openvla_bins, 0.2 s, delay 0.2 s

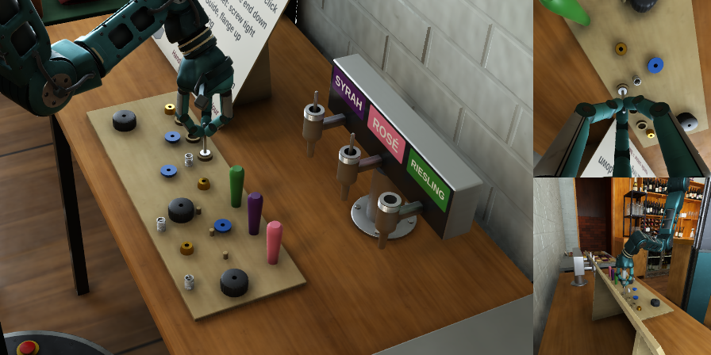R -105 -86 1512, -4 75 66, -86 -36 36, 0, tips 0 -6 151, 9 5 152, -7 4 152. Base. Camera 1010, 4 -75 -66

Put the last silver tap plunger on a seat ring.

133 113 109 128 128 128 0 128 128 128 128 128 128 128 128 128 128 128 128
